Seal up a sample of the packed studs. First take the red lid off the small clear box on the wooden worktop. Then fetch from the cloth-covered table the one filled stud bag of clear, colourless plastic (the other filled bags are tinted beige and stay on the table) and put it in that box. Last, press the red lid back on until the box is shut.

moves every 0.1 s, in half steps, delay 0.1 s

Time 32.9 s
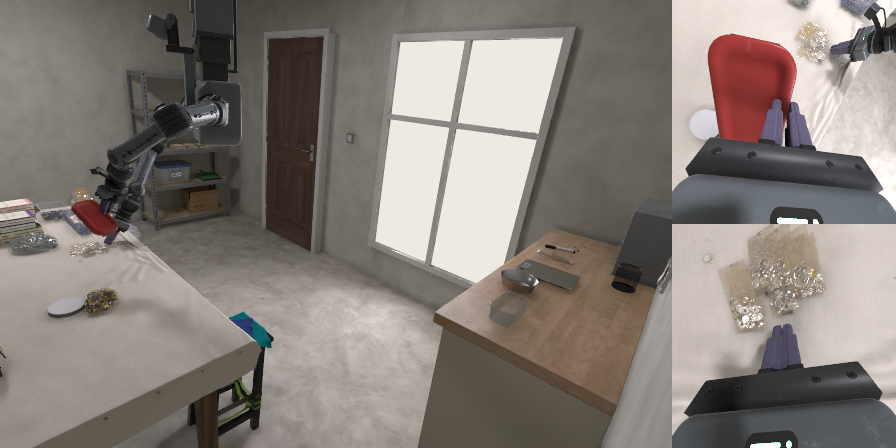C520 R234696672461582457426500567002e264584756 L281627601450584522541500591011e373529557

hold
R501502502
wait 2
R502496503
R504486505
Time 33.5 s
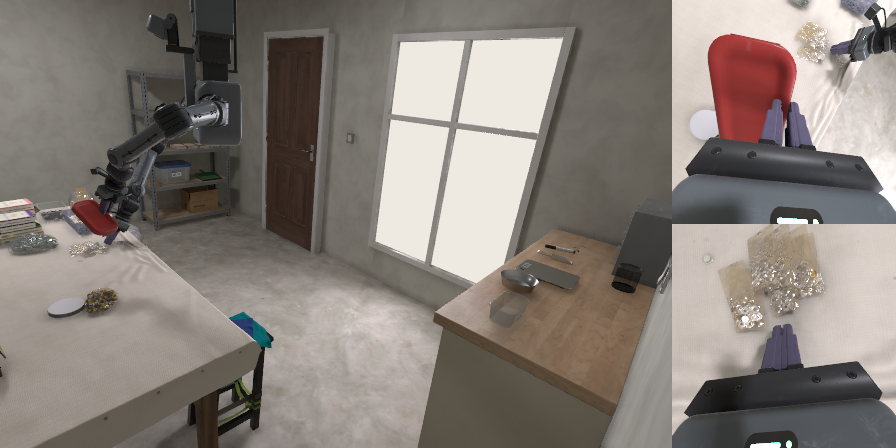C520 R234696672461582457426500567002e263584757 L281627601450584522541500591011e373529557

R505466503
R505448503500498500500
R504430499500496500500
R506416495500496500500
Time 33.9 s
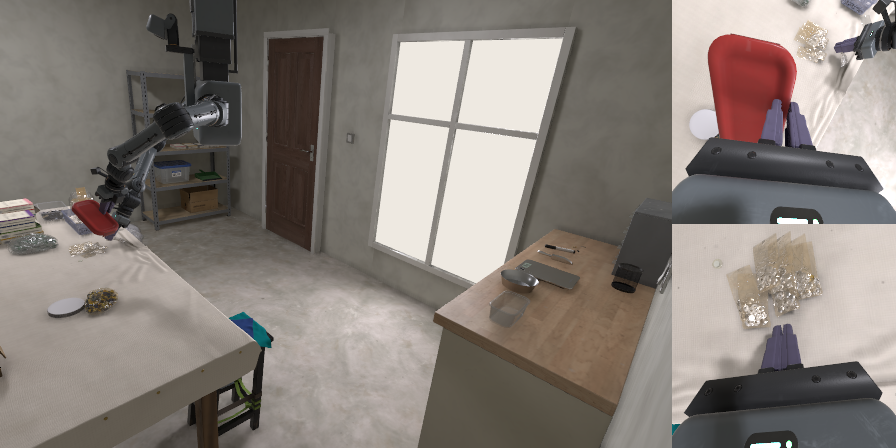C520 R236685673462582457425500566002e260578763 L281627601450584522541500591011e373529557

R507406489500494500500
R510404487500492500500
R523406484502488499500
R535410480502484499500
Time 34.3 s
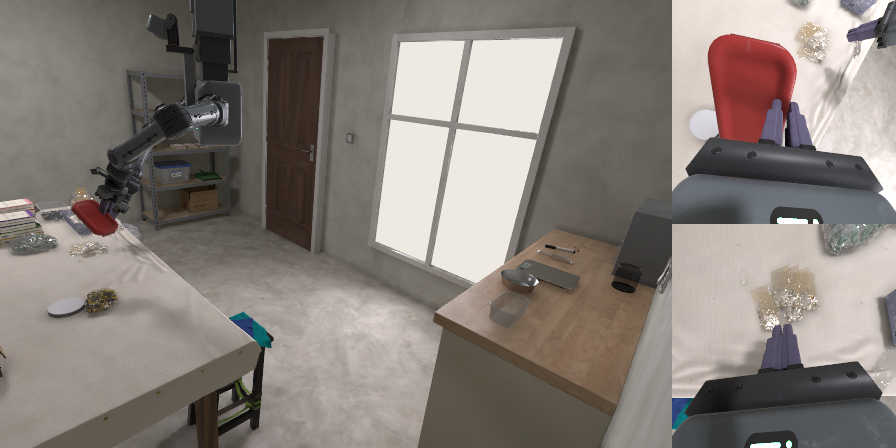C520 R238666671464582455422500562002e255568770 L281627601450584522541500591011e373529557

R547414479500478500500
R554416478500476500500
R556416477502474499500e482462499
R554416475502474499500e480460490
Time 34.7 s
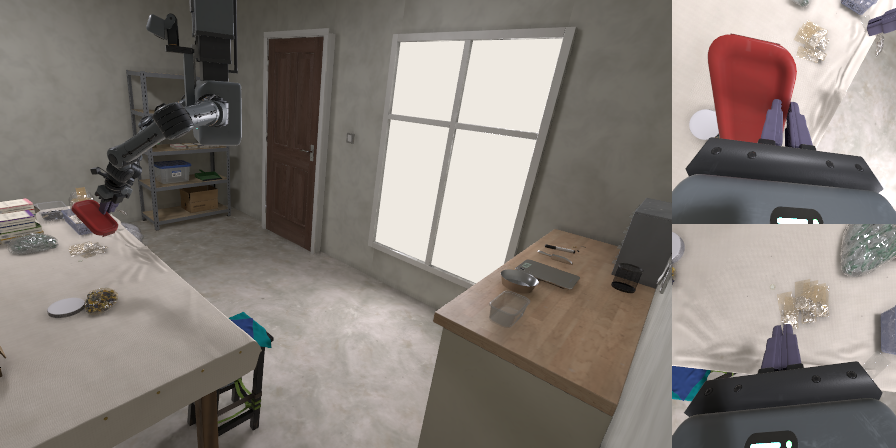C520 R249647667472582450413500548002e251561773 L281627601450584522541500591011e373529557

R554418478500474500500e483464491
R552426479500476500500e485468487
R539444485502482499500
R524464489500488497500
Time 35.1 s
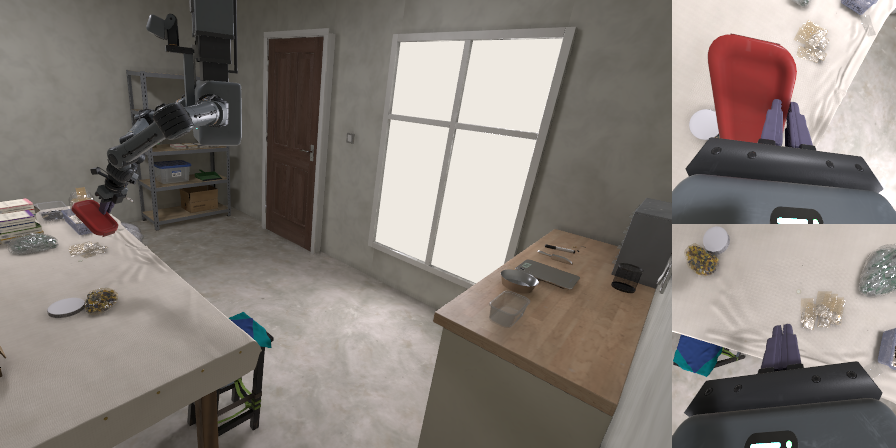C520 R260629662481582446405499532002e248553770 L281627601450584522541500591011e373529557

R512484493
hold
hold
R500500500
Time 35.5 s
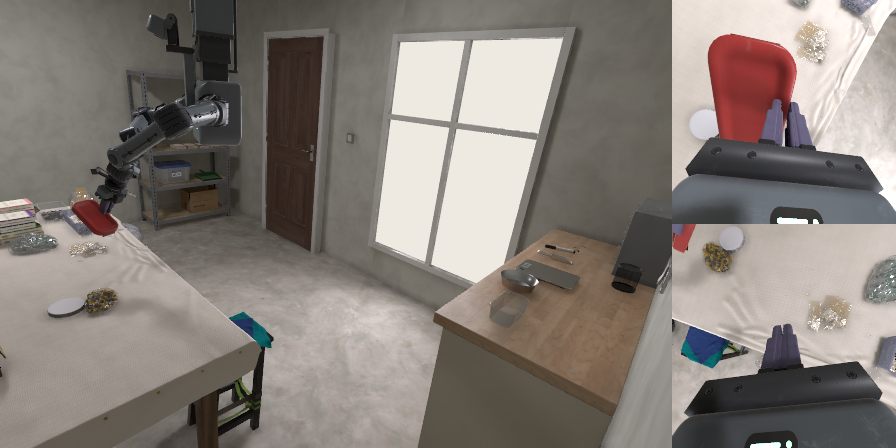C520 R262626661484582445404500528002e247553769 L281627601450584522541500591011e373529557

hold
hold
hold
hold
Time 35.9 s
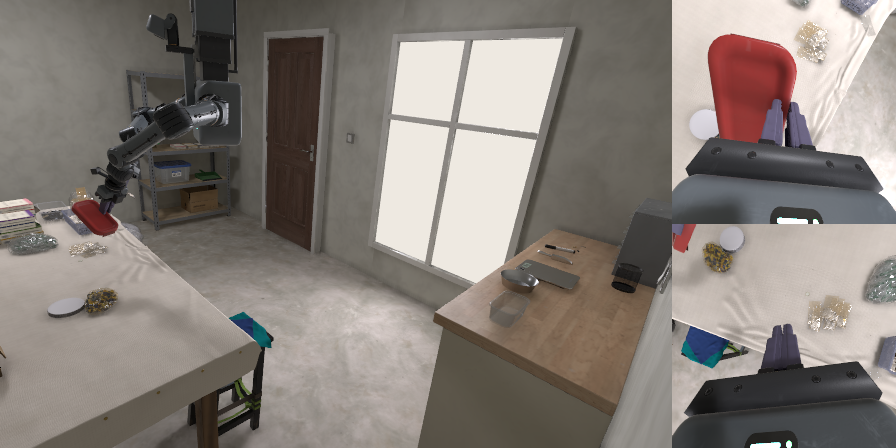C520 R262626661484582445404500528002e247553769 L281627601450584522541500591011e373529557

hold
hold
hold
hold
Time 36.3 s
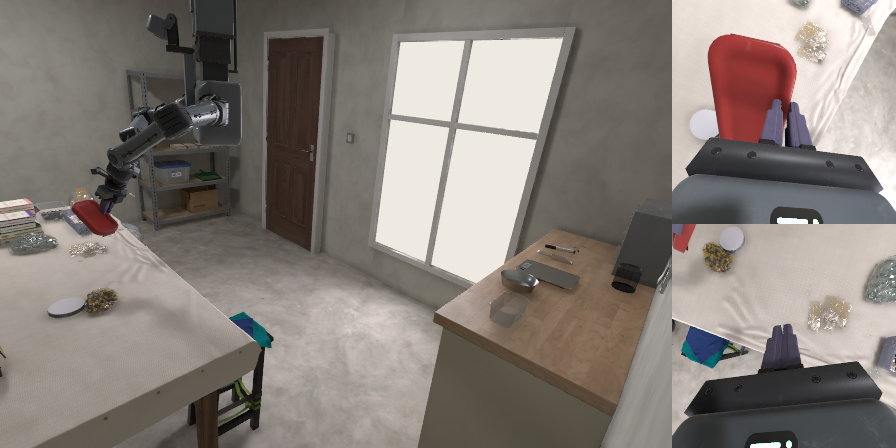C520 R262626661484582445404500528002e247553769 L281627601450584522541500591011e373529557

hold
B500503503
B499509511
B497518521
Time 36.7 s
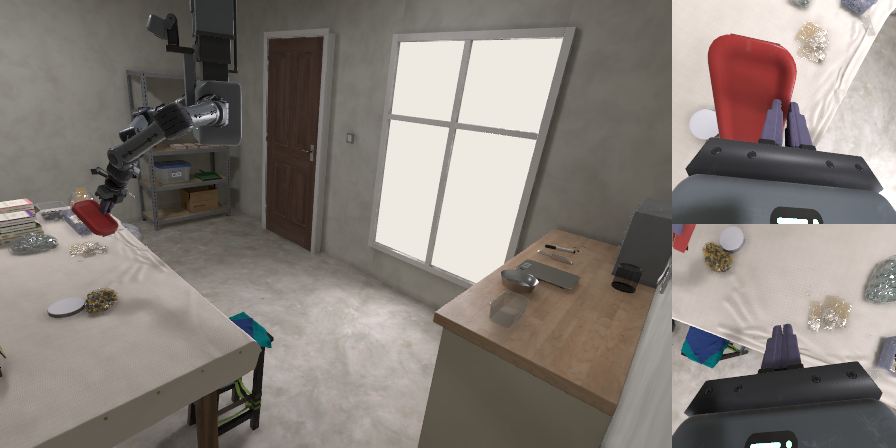C520 R263626659485582445404500527002e247553766 L283627599450584522539500592011e376529555

B495526531
B494534540
B492541548
B491547555
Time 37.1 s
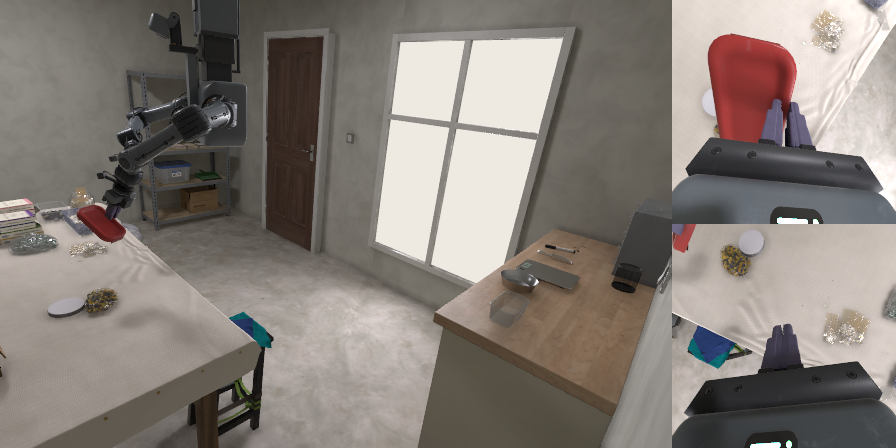C520 R278626635492582444401500515002e249553741 L304627578448584515528500596011e402529546

B489552562
B488556567
B487560571
B487563575
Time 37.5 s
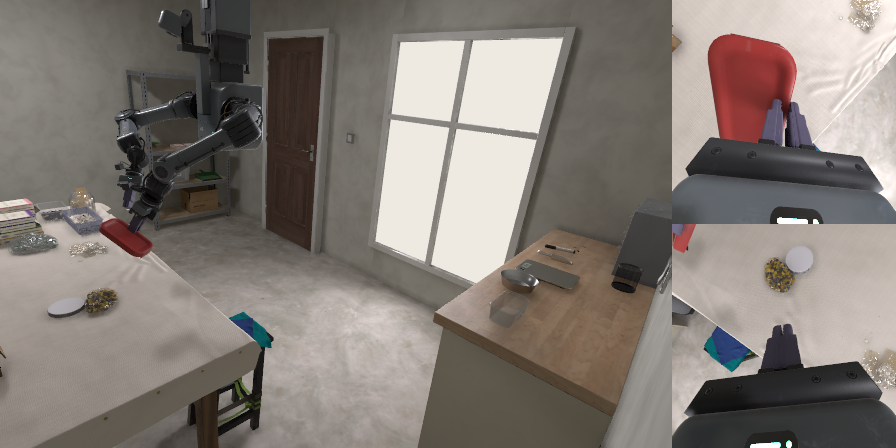C520 R310626600503582443400500494002e260553697 L348627550445584504508500600011e450529538

B486564577
B485564577
B486564577
B486563576
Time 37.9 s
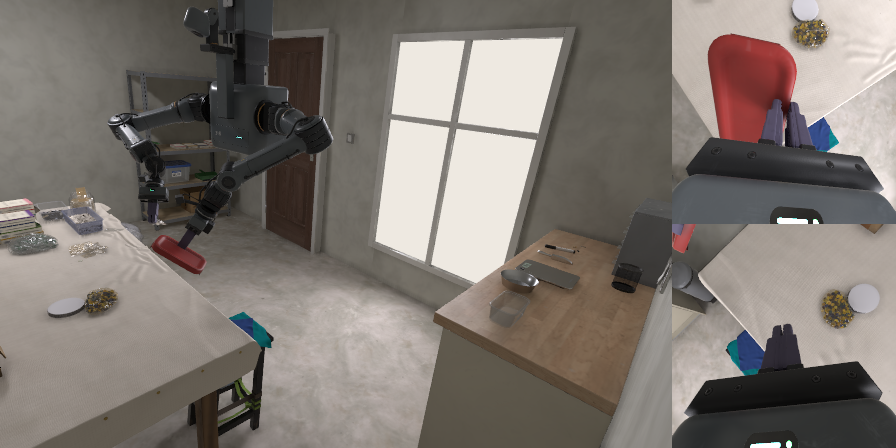C520 R356626568517582446404500471002e284553650 L404627528446584491484500599011e506529542

B487561572
B488557567
B489552562
B491546556
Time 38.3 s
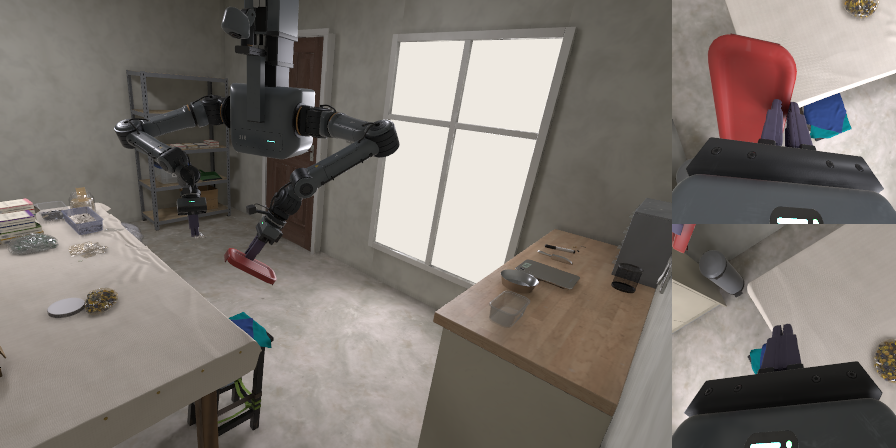C520 R397626551527582450412500453002e314553614 L452627521449584481465500594011e554529556

B492540549
B494534541
B495527532
B497519522
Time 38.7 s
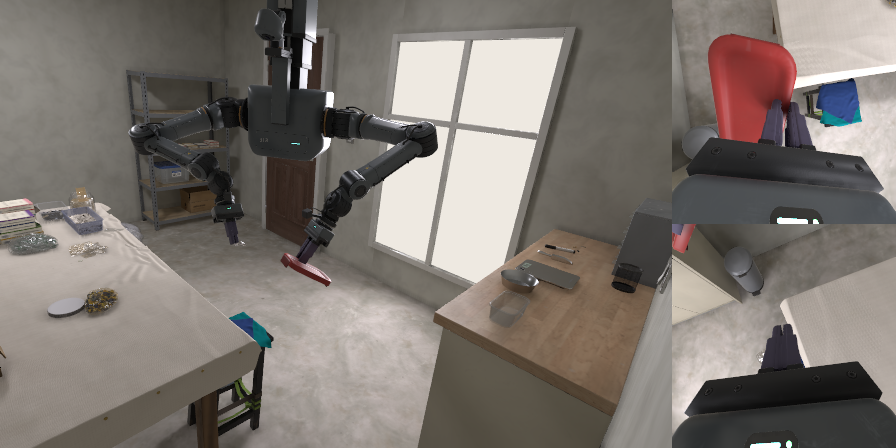C520 R431626543534582455420500440002e335553596 L490627522452584473451500587011e581529569

B498510512
B501504506
B505504508
B510510516
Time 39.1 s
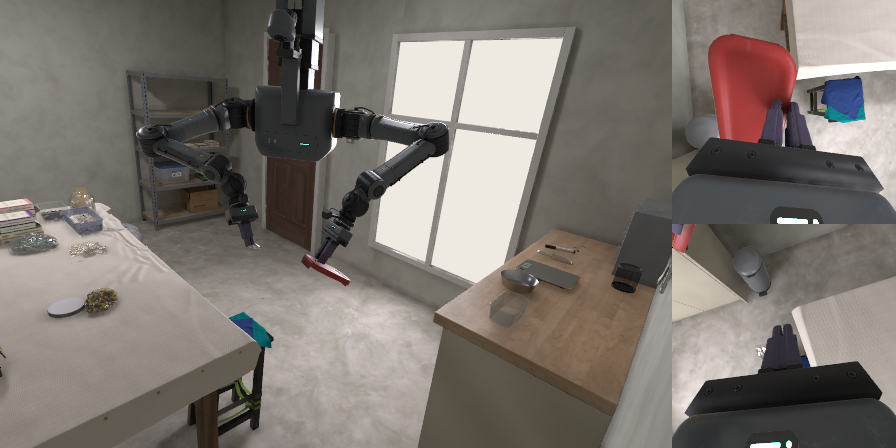C520 R437626541536582456422500437002e340553591 L496627522453584472448500586011e586529572

B516517526
B522523536
B528528545
B532533553
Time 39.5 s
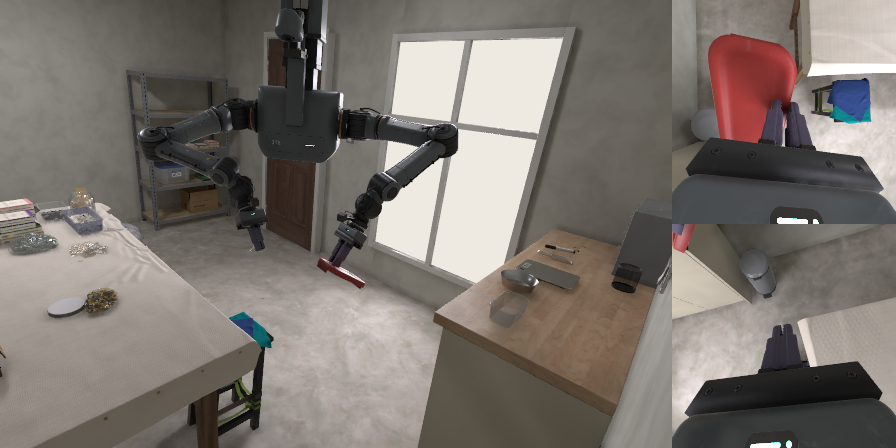C520 R453626531540582459428500431002e354553568 L514627517456584468441500581011e602529575

B535538560
B538541566
B541544570
B543547574
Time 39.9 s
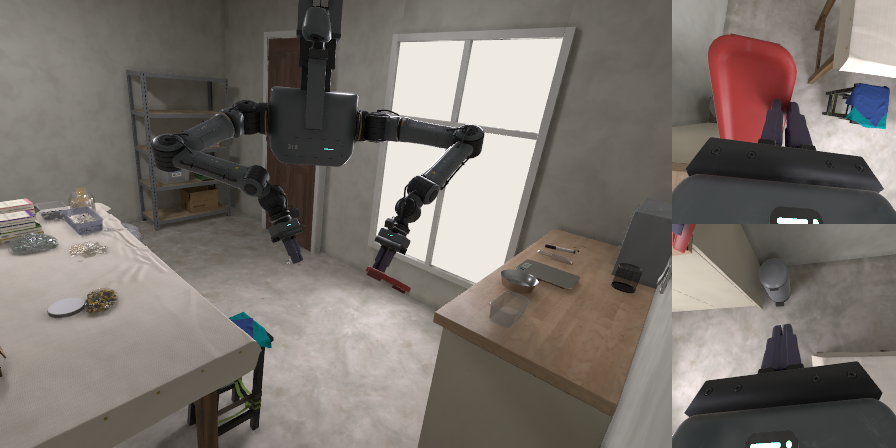C520 R491626513547582467442500418002e389553529 L553627511463584460427500568011e629529586

B544549576
B545549577
B545549577
B544548576
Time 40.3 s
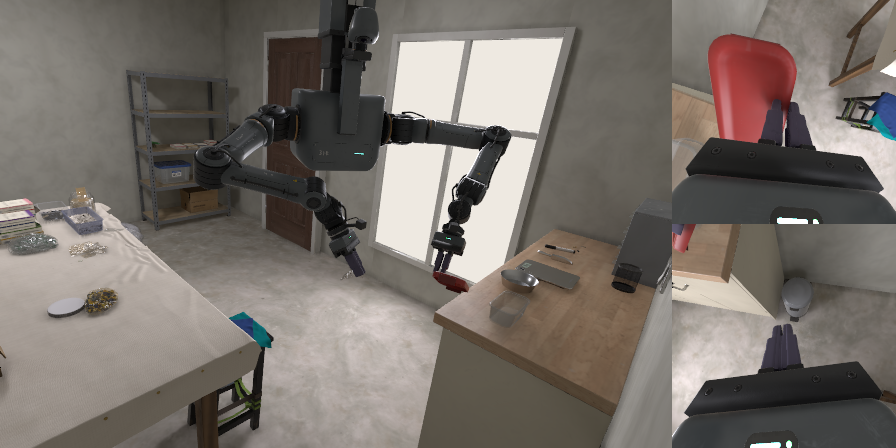C520 R541626501553582479464500407002e439553492 L602627514473584452413500549011e658529605

B542546574
B540544570
B537540564
B534536558
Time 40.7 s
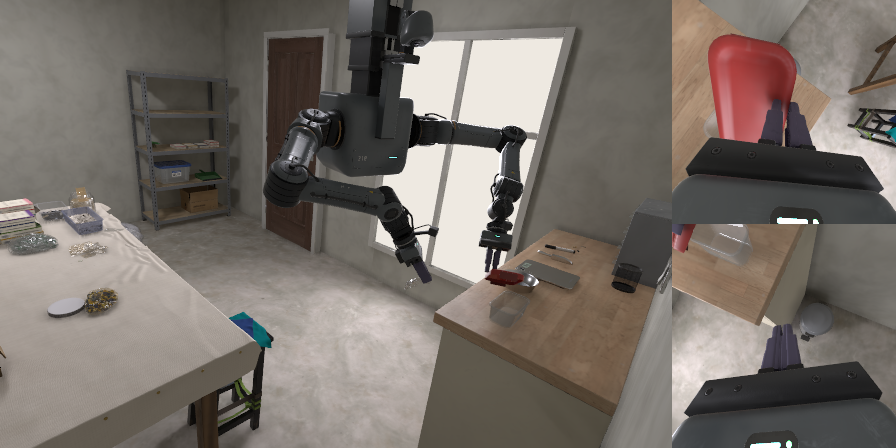C520 R590626502556582492485500401002e490553470 L647627528485584447404500528011e680529629

B530532551
B526527543
B521521534
B515515525
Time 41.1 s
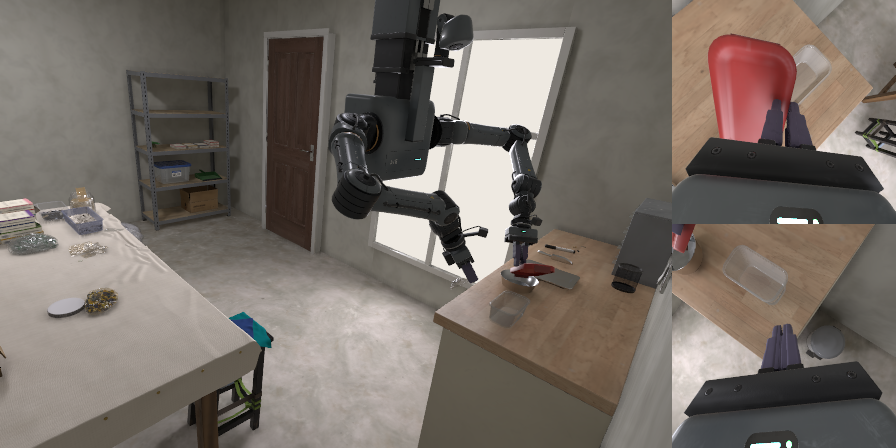C520 R625626509557582501502500400002e525553463 L676627544493584446401500512011e691529646

B509509516
hold
hold
hold
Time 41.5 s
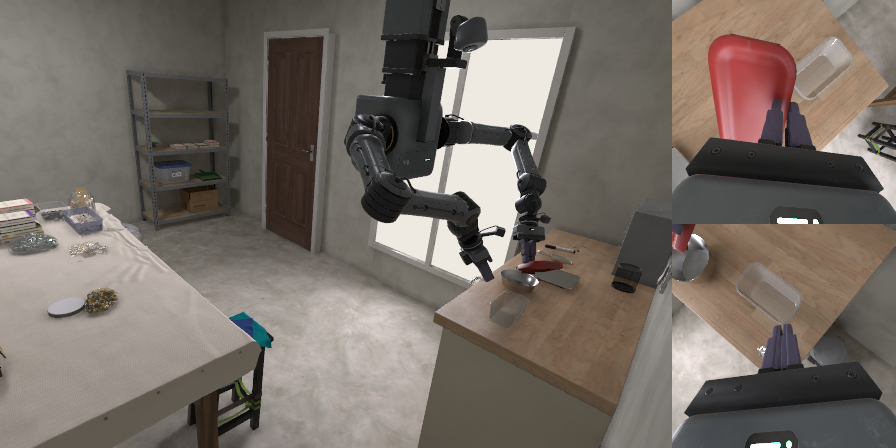C520 R630626511557582503504500400002e532553462 L680627548495584446400500509011e693529650

hold
hold
hold
hold
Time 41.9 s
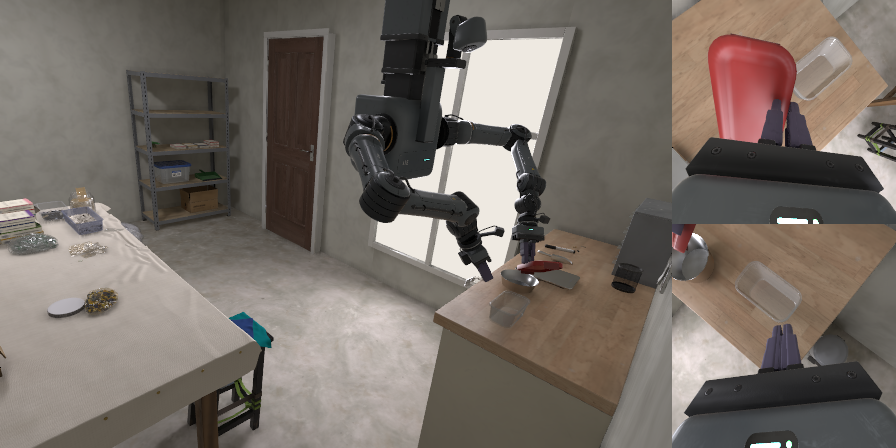C520 R630626511557582503504500400002e532553462 L680627548495584446400500509011e693529649

hold
hold
hold
hold
